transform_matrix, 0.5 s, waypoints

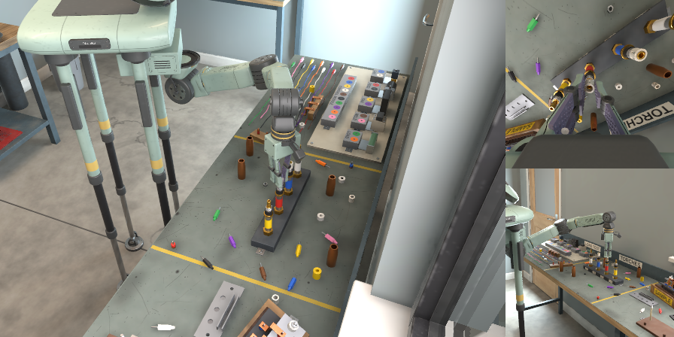R 516 -530 1014, 0 -1 -100, 87 49 0, 16. Base. Camera 365 -1485 1854, 6 76 -64, 100 -8 0
matrix: -0.489 0.872 0.000 0.516 0.872 0.489 -0.006 -0.530 -0.005 -0.003 -1.000 1.014; gripper: 0.016
base: 0.000 0.000 0.000

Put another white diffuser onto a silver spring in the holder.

matrix: -0.489 0.872 -0.001 0.516 0.872 0.489 -0.005 -0.530 -0.004 -0.003 -1.000 1.006; gripper: 0.011
